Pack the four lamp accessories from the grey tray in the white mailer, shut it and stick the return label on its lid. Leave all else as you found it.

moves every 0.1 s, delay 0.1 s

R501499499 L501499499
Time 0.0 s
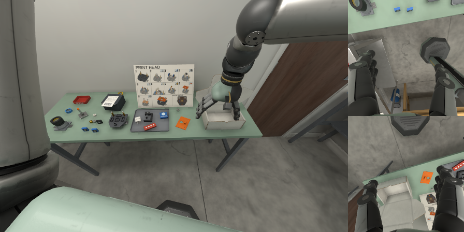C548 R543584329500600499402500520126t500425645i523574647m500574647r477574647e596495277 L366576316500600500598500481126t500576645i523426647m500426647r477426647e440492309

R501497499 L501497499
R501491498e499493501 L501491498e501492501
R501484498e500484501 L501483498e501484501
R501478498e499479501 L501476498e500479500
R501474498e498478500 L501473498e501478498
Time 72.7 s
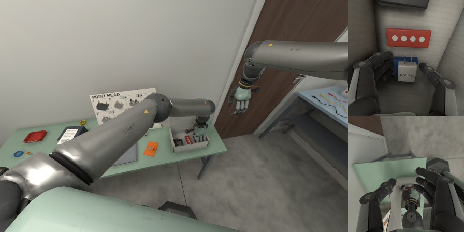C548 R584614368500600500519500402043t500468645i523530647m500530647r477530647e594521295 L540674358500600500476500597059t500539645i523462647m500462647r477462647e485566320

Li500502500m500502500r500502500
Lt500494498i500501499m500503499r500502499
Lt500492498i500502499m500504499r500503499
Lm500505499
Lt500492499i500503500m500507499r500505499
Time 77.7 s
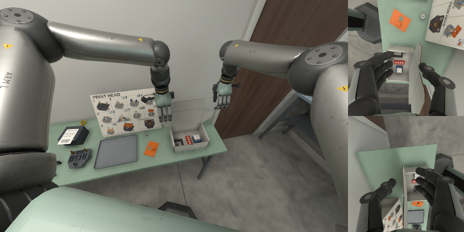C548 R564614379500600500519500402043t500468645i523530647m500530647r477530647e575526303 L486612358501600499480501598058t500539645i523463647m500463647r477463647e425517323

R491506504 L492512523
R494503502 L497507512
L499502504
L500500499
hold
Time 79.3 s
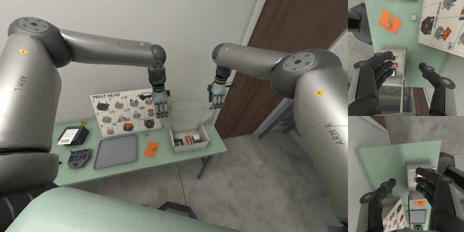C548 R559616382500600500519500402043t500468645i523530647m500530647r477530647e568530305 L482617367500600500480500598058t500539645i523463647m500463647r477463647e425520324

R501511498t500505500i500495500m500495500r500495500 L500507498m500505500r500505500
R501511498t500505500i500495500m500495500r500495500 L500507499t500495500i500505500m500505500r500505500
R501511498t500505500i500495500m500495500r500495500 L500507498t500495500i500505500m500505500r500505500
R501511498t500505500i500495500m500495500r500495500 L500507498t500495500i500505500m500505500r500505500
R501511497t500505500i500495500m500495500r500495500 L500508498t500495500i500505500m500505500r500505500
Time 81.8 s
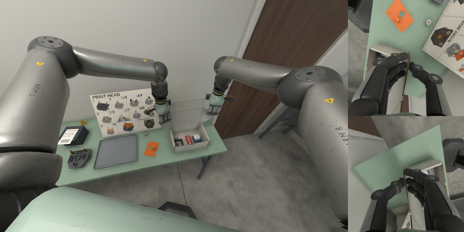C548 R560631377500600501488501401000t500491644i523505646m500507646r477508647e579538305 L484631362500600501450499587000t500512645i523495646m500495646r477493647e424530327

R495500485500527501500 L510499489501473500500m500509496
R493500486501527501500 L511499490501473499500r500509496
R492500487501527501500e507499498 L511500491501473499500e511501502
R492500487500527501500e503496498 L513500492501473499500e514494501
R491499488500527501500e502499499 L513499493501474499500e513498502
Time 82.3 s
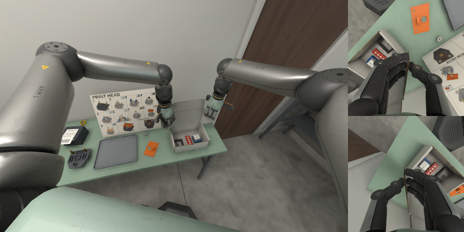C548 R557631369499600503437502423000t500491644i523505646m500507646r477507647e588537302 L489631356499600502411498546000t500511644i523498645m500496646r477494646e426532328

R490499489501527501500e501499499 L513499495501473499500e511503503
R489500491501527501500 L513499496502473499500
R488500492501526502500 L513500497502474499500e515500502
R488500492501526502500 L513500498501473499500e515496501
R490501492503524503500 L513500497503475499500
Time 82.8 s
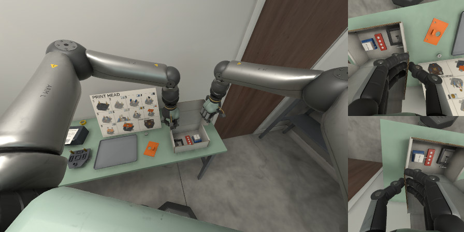C548 R551631365499600505407501463000t500491644i523506646m500506646r477507646e590537301 L496631354499600505400499498000t500511644i523497645m500496646r477495646e433531329

R492503491506521503500 L511502495507480499500
R495505489508514503500 L509504491509487500500
R499506488510507503500 L506505489511493501500
R502508487513503503500 L504508487514497503500r500506497
R504511486515500503500 L503510485515499503500
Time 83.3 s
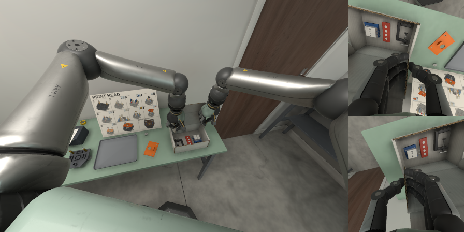C548 R547633360497598517400498495000t500491644i523506646m500506646r477507646e600541298 L502633351497599517406503466000t500511644i523497645m500496646r477495646e438532330

R504512487516499503500 L504511485515501503500e529497499
R504513487516498503500 L503513486516502504500e539493497
R504514489516497502500 L501513487515503505500e541498496
R504515490516496501500 L500514487514504505500e545501493
R504515491515496501500 L500514488514504505500e551501489
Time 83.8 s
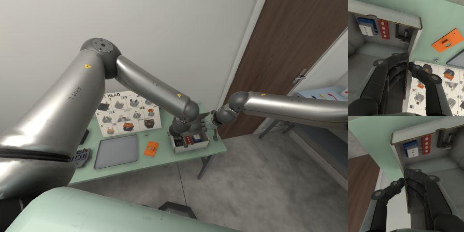C548 R549640354491589545401494492000t500491644i523505646m500507646r477507647e616549287 L502640345491589544405506469000t500511644i523497645m500496646r477495646e455531329

R504515492515496500500 L500514489514504505500e556504485
R503514493514496500500 L499514491512504506500i500506497e554508482
R503512494512496499500 L498512492511503506500e544513484
R502509496509497499500 L498509494508502504500
R500506498506498499500 L498505497505502502500
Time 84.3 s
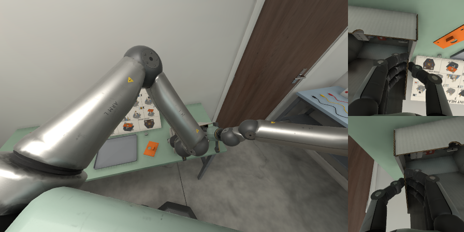C548 R551646351487576564401496484000t500491644i523505646m500507646r477507646e625559277 L502646341487576564403503477000t500511644i523497645m500496646r477495645e482534321

L498502499
L498501499501500501500t500490496i500504498m500506497r500503499
hold
R499500499
Rt500511495i500496498m500495498r500493497 Lm500507497
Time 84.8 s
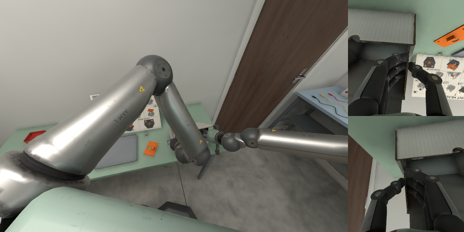C548 R551648350486571569402499481000t500491644i523506646m500507646r477507646e627561275 L502648340486571569402501479000t500511645i523497645m500495646r477495646e487537319

Rt500504498i500499499m500498499r500498499
Rt500499500i500501500m500501500r500501500
hold
Rt500499500i500501500m500501500r500501500
Ri500501500m500501500r500501500
Rt500498500i500503500m500503500r500503500
Rt500493500i500508500m500507500r500507500
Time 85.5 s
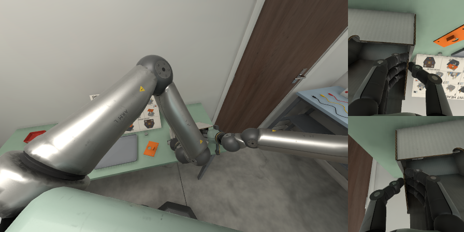C548 R551648350486571569402499481002t500488645i523507646m500508646r477509647e627561274 L502648340485571569402501479000t500511645i523497645m500495646r477495646e487537319

Rt500488499i500512500m500511500r500510500
Rt500485499i500513500m500513500r500512500
Rt500487500i500513500m500513500r500512500
Rt500488501i500513501m500512501r500512500
Rt500489501i500512501m500512501r500512500
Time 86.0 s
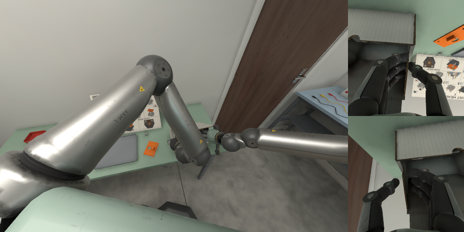C548 R551649350486571569402499481026t500476644i523520646m500520646r477520647e627561274 L502648340485571569402501479000t500511645i523497645m500495646r477495646e487537319

Rt500489500i500512500m500512500r500512500
Rt500488500i500512500m500512500r500512500 Lt500489495i500505497
Rt500488500i500512500m500512500r500512500
Rt500490500i500510500m500510500r500510500
hold
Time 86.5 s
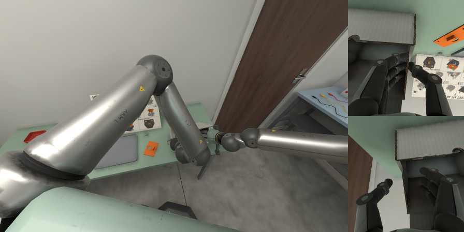C548 R551649350486571569402499481063t500459645i523540647m500540647r477539647e627561275 L502648340485571569402501479000t500511645i523497645m500495646r477495646e487537319

hold
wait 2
Lt500488495m500508497
R499497498 Lt500487494i500506497m500509496r500505498
R501490491498500500500 Lt500486494i500507497
R502482483495500499500
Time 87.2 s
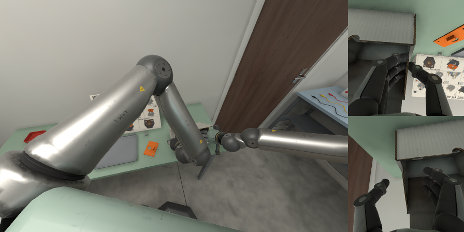C548 R551648350486571569402499481075t500453645i523546647m500546647r477545647e627561274 L502648340485571569402501479000t500511644i523497645m500496646r477495646e487537319

R503474476491501500500
R502469470487503503500e503471497
R502466466480507507500e501465498
R501464464473510510500e501464496 Lt500488495i500506497r500504499
R497463469473504507500e496467500 Lt500489495i500505497m500508496r500503499
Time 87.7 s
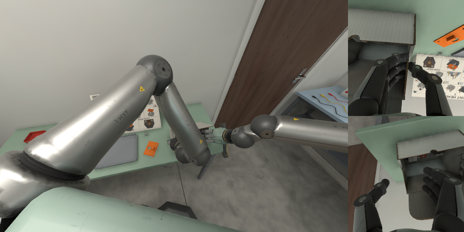C548 R553635336484583553401490487075t500453645i523546647m500546647r477545647e630548271 L502648340485571569402501479000t500511644i523497645m500496646r477495646e487537319

R493464478479494501500e492470505 Lt500491496i500505498m500507497
R489472495492481492500 Lt500489495m500508496
R485480509503470485500 Lt500488495i500506497r500504498
R484485515508465483500
R485485515510464483500e477481518 Lt500487494m500509496
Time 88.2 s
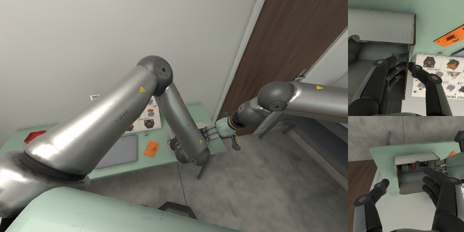C547 R549619329483595528405492469075t500453645i523546647m500546647r477545647e624534276 L502649341485571569402501479000t500511645i523497645m500496646r477495646e487537320

R485484515511464483500e478481515 Lt500486494i500507497r500505499
R485485515511464483500e480484513
R486485515511464483500e482485510 Lr500505498
R486485515511465483500 Lt500489495i500506497m500508496r500504498
R486485515511465483500 Lt500490496i500505498m500507497r500503499
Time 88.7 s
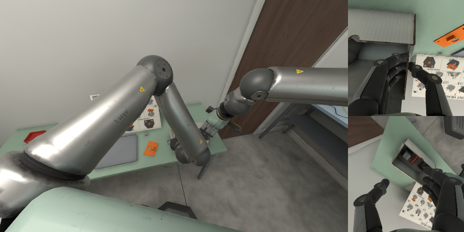C548 R542611338491592538450529418075t500453645i523546647m500546647r477545647e613524283 L502648340485571569402501479000t500511645i523497645m500496646r477495646e487537319

R486487515510465483500 Lt500489495i500506497m500508496r500504498
R486491516509470485500 Lt500490496i500505498m500507497r500503499
R485497516507476489500 Lt500488495i500506497m500508496r500504498
R485505515504486494500 Lt500491496i500505497m500507497r500503499
R488512512e488506511 Lt500489496i500506497m500508497
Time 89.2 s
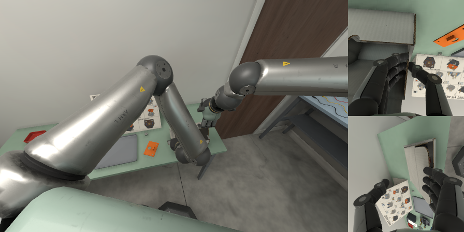C548 R535606348490587548513549414075t500453645i523546647m500546647r477545647e607520287 L502648340485571569402501479000t500511645i523497645m500495646r477495646e487537319

R493514503 Lt500491496i500505497m500507497
R497512495 Lt500489495m500508496
R499506494 Lt500488494i500506497m500509496r500504498
Lt500486494i500507497r500505498
Lt500491496i500505498m500507497r500503499
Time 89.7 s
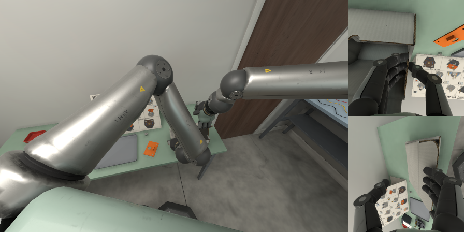C548 R532612349490587549517550415075t500453645i523546647m500546647r477545647e603522290 L502648340485571569402501479000t500511645i523497645m500495646r477495646e487537319

hold
Lt500490496
Lt500489495i500506497m500508496r500504498
R498499500 Lt500487494i500507496m500509496r500505498
R498499502 Lt500486494
hold
Lt500491496i500505498m500507497r500503499
hold
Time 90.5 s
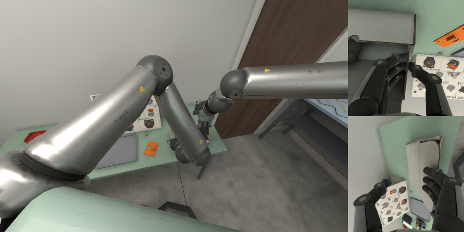C548 R532612350490587549517550415075t500453645i523546647m500546647r477545647e603522291 L502648340485571569402501479000t500511645i523497644m500495646r477495646e487537319

hold
R498499500t500498500i500502500m500502500r500502500 Lt500494497i500504498m500505497r500502499
Rt500494500i500506500m500506500r500506500 Lt500498499i500501499m500502499r500501499
R498498501t500491500i500509500m500509500r500509500 Lt500501500i500499500m500499500r500499500
R498497501t500489500i500511500m500511500r500511500
R499497502t500488500i500511500m500511500r500511500 Li500499500m500499500r500499500
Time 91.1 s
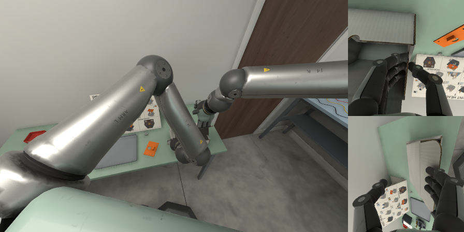C548 R532612351490587549517550415088t500447645i523552647m500553647r477552647e603522291 L502648340485571569402501479001t500513645i523496645m500494646r477494646e487537319

R499497502t500488500i500512500m500511500r500511500 L499498498t500501500i500499500m500499500r500498500
R498498502t500487500i500514500m500511500r500511500 L501492490497500499500t500503500i500496500m500496500r500496500
R498498501i500515499m500511500r500511500 L504485481494500498500t500508500i500489501m500491500r500491500
R498498501t500493501i500515498m500509500r500509500 L506478472492500498500t500510500i500486501m500487500r500488500e496472495
R498497501t500494500i500512497 L503474467490500498500t500512500i500485501m500486500r500487500e494462492
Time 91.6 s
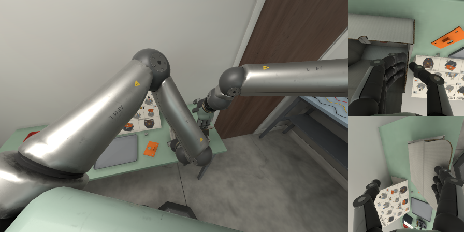C548 R531611352490587549517550415123t500430645i523571647m500571647r477570647e602522291 L503644335487575565402501478011t500517645i523489645m500488646r477488646e485534319

R499497500i500508497m500502500r500502500 L485480471487501498500t500512500i500487501m500487500r500487500e470466504
R499498501t500497499 L463490480484501497500t500512500i500487501m500488500r500488500e437482521
R497498503i500501499 L448496489483501497500t500508500e413491527
R496498504i500499500 L444498497483504499500t500504500e403493519
R497498502i500496501 L459495514488516504500t500501500
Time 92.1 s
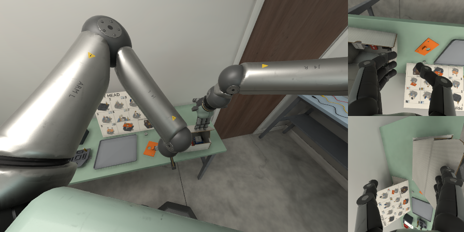C548 R531610354490587549517550415126t500425645i523580645m500574647r477574647e601522291 L487638323491590542402500481044t500532645i523471647m500471646r477471646e462520324

R499498500i500496501 L478491532493528509500
R501497500i500496501 L490488542496534513500
R502497501 L496487547497537513500e469492492
R501498501 L501489550497538512500e478496494
R500498502 L505493552497538511500e477514501
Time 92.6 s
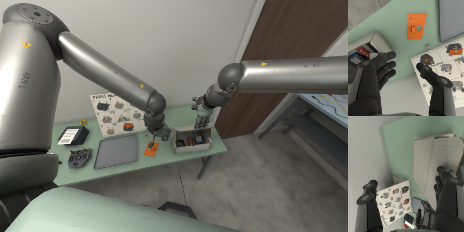C548 R531609355490587549517550415126t500425645i523574646m500574647r477574647e601522292 L479633343496594534409482537045t500533645i523470647m500470646r477470646e429515324

L516502553497536507500e480536510
L528512553495534502500e492544514
L537518552494531499500e514538515
L543520550494530497500e533528514
L544520545495528496500e543524512
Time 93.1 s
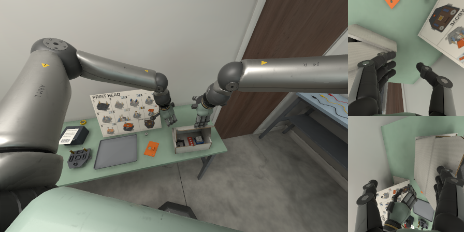C548 R531609356490587549517550415126t500425645i523574646m500574647r477574647e602521291 L493638372509597523450484585045t500533645i523470647m500470646r477470646e426530328

L541520540495525496500e549525509
L534524531496520497500e551530506
Rr500501499 L527532520498513498500e542541504
Rm500500499 L518537509500507499500
L511537501
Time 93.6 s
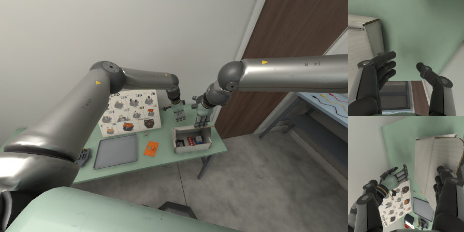C548 R531609355490587549517550415126t500424645i523574646m500574647r477573647e601521291 L511653390521597509483494598045t500533645i523470647m500470646r477470646e448546332

L508528495
L505516489
L502507489
L500502493
Rr500503499 L500500498
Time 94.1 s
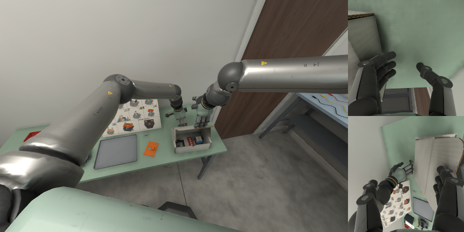C548 R531609355490587549517550415126t500424645i523574646m500574646r477573647e601521291 L515664387521597510485493599045t500533645i523470647m500470646r477470646e453556331

hold
hold
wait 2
R500499498 L499498498
hold
R500499498 L499499499
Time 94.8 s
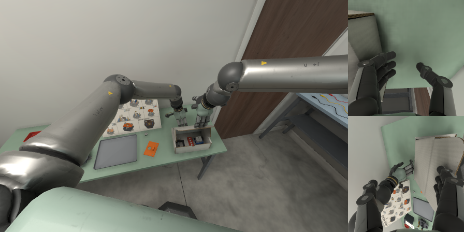C548 R531609355490587549517550415126t500424645i523574646m500574646r477573647e601521291 L515664387521597510485493599045t500533645i523470647m500470646r477470646e453556331

Rr500503499 L499499499
hold
R500500498 L500499498
R503502494500502500500 L502499498500501500500
R505504490500504500500r500502500 L504499497500502500500
R506505488501505500500 L505499497500502500500
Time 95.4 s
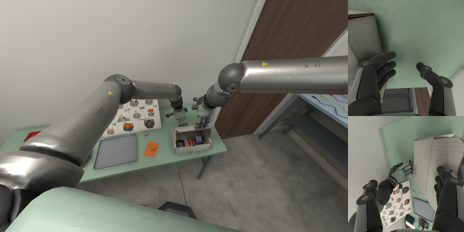C548 R532609354491587549515550415126t500424645i523574646m500574646r477574646e602521291 L515664387521597510486493599045t500533645i523470647m500470646r477470646e454556331

R506506487500504500500 L506499497500503500500
R505513485499502499500 L505499497500503500500
R503521482498501499500 L505499498500502500500
R501528481497500499500 L505499498500502500500
R501533482496500499500r500501499e500515506 L505499497500502500500
